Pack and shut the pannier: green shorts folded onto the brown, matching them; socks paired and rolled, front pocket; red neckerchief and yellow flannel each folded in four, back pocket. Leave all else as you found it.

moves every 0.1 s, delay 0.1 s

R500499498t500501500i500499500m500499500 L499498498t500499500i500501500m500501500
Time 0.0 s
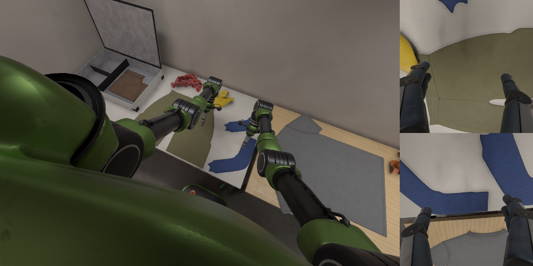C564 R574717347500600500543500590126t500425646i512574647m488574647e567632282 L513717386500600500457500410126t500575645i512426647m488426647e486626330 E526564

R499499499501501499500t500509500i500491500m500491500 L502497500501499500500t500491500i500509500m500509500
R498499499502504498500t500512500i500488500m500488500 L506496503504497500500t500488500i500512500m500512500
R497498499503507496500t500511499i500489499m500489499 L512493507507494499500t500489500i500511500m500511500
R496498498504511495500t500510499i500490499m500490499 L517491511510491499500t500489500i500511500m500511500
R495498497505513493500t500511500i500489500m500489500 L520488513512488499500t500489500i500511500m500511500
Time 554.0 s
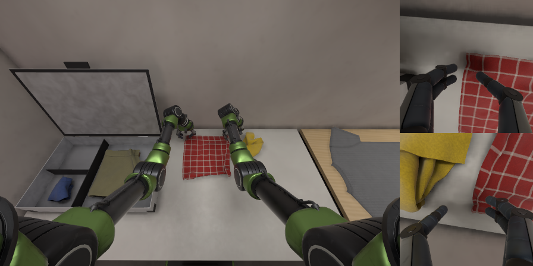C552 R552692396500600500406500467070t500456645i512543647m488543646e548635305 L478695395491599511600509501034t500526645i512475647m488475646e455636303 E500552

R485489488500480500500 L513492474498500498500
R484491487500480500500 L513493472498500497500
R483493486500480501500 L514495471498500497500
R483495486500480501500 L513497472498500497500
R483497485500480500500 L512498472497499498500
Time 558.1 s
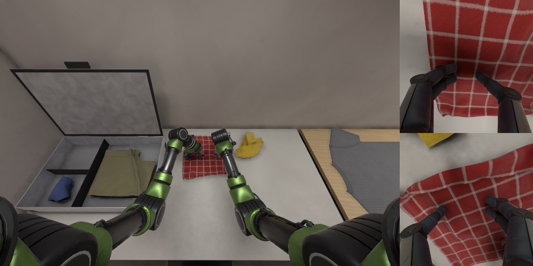C552 R531702374500600500472500404070t500456645i512543647m488543646e549653274 L492703361500600500600500501033t500526646i512475646m488475646e455652277 E500552

R504502500
L499501499
hold
hold
R503499499
R506499499
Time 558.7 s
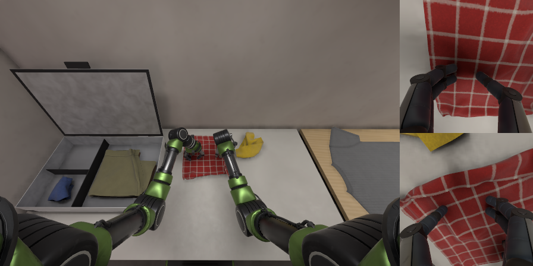C552 R533703375499600500472500404070t500456645i512543647m488543646e549654274 L492703361500600500600500501034t500526646i512475646m488475646e455652277 E500552

R510499499
R514499499
R517499499499500499500
R519500499
R519500499
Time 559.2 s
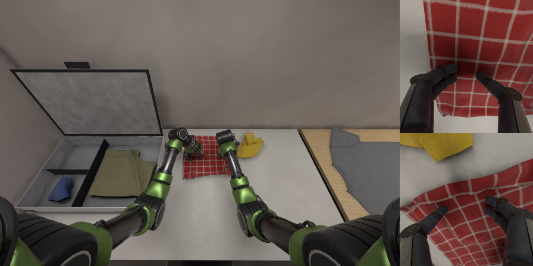C552 R537703375500600500472500404070t500456645i512543647m488543646e551654273 L492703361500600500600500501034t500526646i512475646m488475646e455652277 E500552

R520500499
R520499499
R520499499
R520499499
R519499499
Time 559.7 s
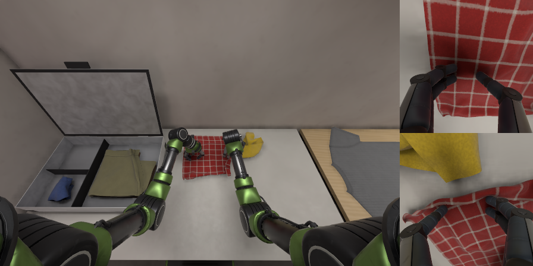C552 R546703374500600500472500404070t500456645i512543647m488543646e553654272 L492703361500600500600500501034t500526646i512475646m488475646e455652277 E500552

R518499499
R516500499
R513500499
R510499499
hold
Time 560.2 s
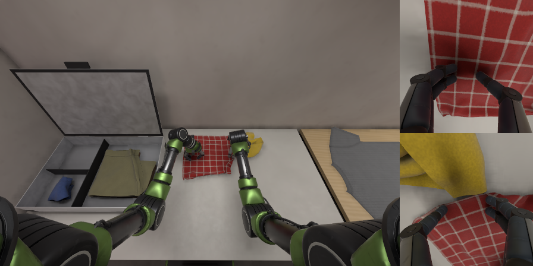C552 R553703374500600500472500404070t500456645i512543647m488543646e555654272 L492703361500600500600500501034t500526646i512475646m488475646e455652277 E500552

R503499500 Lt500500499
hold
hold
hold
L500500499
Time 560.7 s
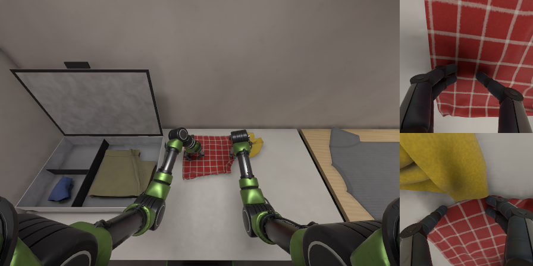C552 R554703375500600500472500404070t500456645i512543647m488543646e555654272 L492704361499600500600501501034t500526645i512475646m488475646e455652277 E500552

Lt500497500i500503500m500503500
Lt500494499i500505499m500505499
R499500499 Lt500494499i500505499m500505499
hold
L500500499t500499500
Li500500501m500500501
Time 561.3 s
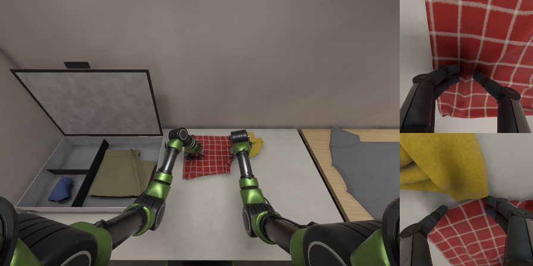C552 R554703375500600500472500404070t500456645i512543647m488543646e555654272 L492704361500600500600500501024t500521644i512480646m488480646e455652277 E500552

L500501499t500501501
Ri500500499
Lt500501501
R500499500 L499501499
R500495500
R500489499
R500482498
R500477497 L500500499
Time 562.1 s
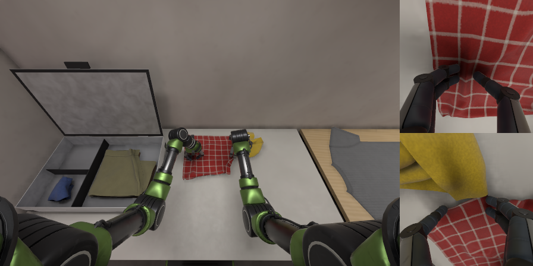C552 R554701375500600500472500404070t500456645i512543646m488543646e555654272 L492704361500600500600500501024t500521645i512480646m488480646e455652277 E500552

R497478493
R492481488 L500501499
R485485481
R478488476
R472491472
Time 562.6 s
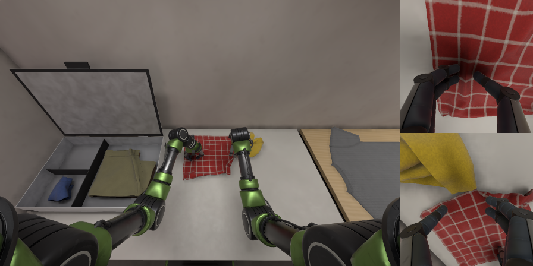C552 R550693369500600500472500404070t500456645i512543646m488543646e554655268 L492704361500600500600500501024t500521645i512480646m488480646e455652277 E500552

R470494471500500500500 L499500499
R469497470
R469499471 L500501499
R468502471 L500501499
R468506471
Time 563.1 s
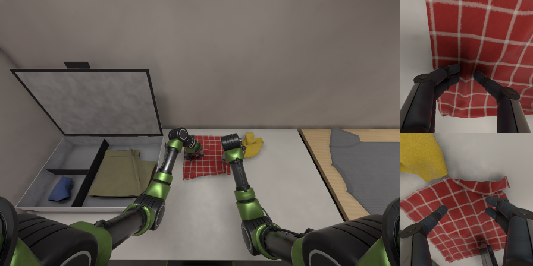C552 R537692358500600500472500404070t500456645i512543646m488543646e553657259 L492704361500600500600500501024t500521645i512480646m488480646e455652277 E500552

R471509474
R477512478
R485514484
R492519489
R497520494
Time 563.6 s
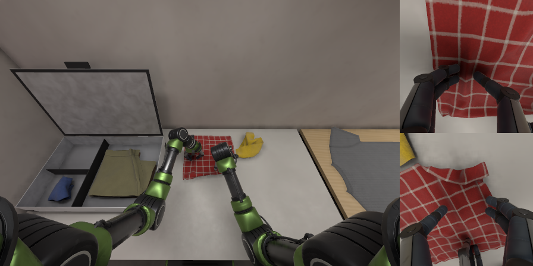C552 R529696350500600500472500404070t500456645i512543646m488543646e553658254 L492704361500600500600500501024t500521645i512480646m488480646e455652277 E500552

R500519497
R500514498
hold
hold
hold
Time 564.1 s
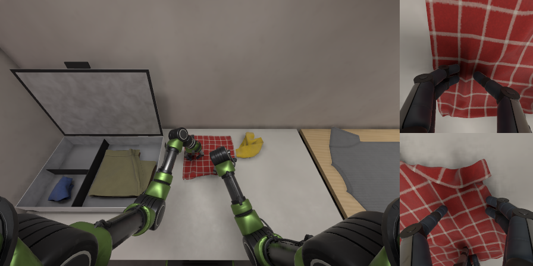C552 R528703349500600500472500404070t500456645i512543646m488543646e554658252 L492704361500600500600500501024t500521645i512480646m488480646e455652277 E500552

hold
R503499500
R506500500
R510500501
R513500501
R516500501
R517500500501500500500
